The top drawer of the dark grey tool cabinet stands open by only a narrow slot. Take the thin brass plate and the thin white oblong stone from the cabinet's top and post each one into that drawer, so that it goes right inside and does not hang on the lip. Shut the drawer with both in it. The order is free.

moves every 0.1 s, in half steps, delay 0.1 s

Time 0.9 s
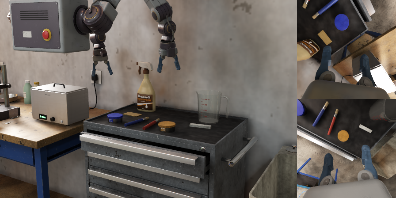C513 R521555642506599511596491528072e486450635 L442567693510599491401509491072e396474712

B492557500
B493549499
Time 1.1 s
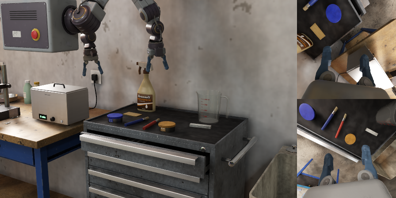C513 R509555648506599511596491528072e474450640 L430567699510599491401509491072e384474718

B495538499
B497525500
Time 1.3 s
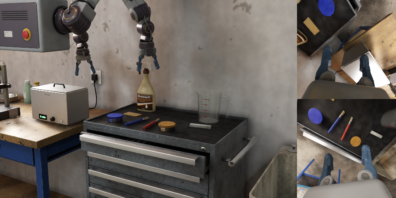C513 R500555652506599511596491527072e464450644 L420567702510599491401509491072e374474722

B499511500
hold
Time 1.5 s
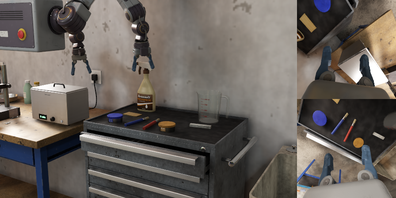C513 R496555654506599511596491528072e458450647 L416567705510599491401510491072e369474725

hold
hold
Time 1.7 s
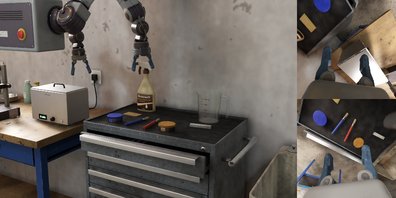C513 R496555653506599511596491527072e458450647 L417567704510599491401510491072e368474725

hold
hold
R498510511500496500500
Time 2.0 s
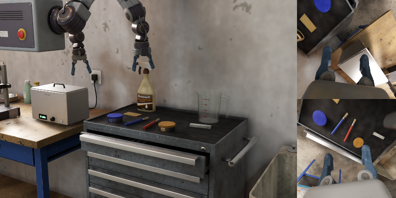C513 R496555653506599511596491527072e458450647 L417567704510599491401510491072e368474725

R494522523501492503500
R488546543502484504500
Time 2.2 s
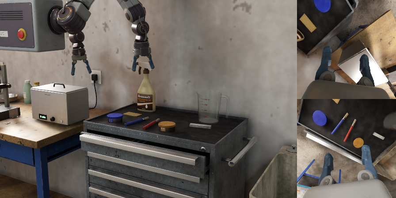C513 R496555654506599511595491528072e458450647 L417567704510599491401510491072e368474725

R482566561501476506500
R478582577503470507500
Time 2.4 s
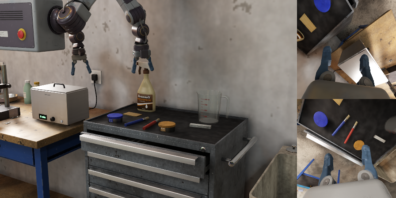C513 R495559657504599512594492532072e459452649 L417567704510599491401510491072e368474725

R474590587503466507500
R474596591504464508500
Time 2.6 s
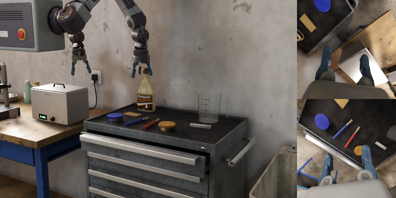C513 R494565663501599512591494540072e462456652 L417567704510599491401509491072e368474725

R472598593504464508500
R472598593504466508500
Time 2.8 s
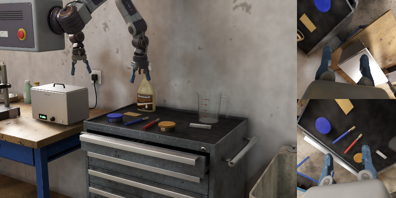C513 R492573671498599513587495549072e464463657 L417567704510599491401509491072e368474725

R472598593503468507500
R472598593503468507500
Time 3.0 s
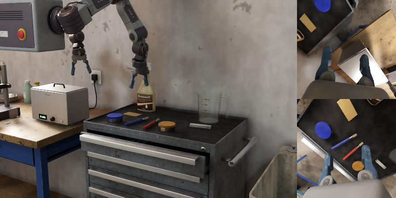C513 R490580678495599513582497557072e466470661 L417567704510599491401509491072e368474725

R472598593504468505500
R472598593505468506500
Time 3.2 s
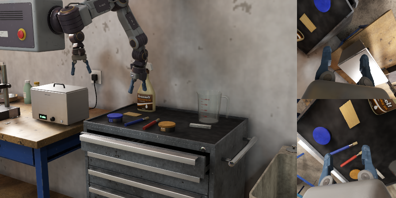C513 R488588685491599513577499563072e467478665 L417567704510599491401509491072e368474725

R472598593505470506500
R474594591504472505500
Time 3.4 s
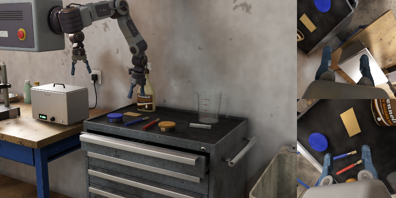C513 R486596692489599513571499570072e467486668 L417567704510599491401509491072e368474725

R474586587504474505500
R478570570502480504500
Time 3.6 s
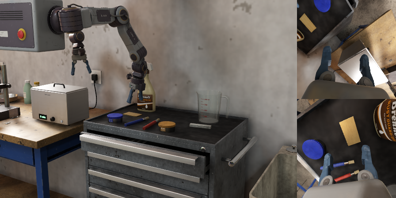C513 R484603699486598512566500575072e467496670 L417567704510599491401509491072e368474725

R484550552503486502500
R490530532
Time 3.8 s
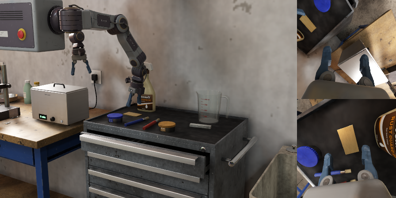C513 R482609705484598512562501579072e466505670 L417567704510599491401509491072e368474725

R496514517503496499500
hold
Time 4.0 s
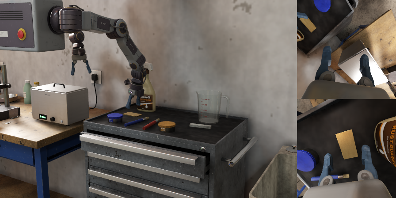C513 R482611707483598512560500580072e465509670 L417567704510599491401509491072e368474725

hold
hold
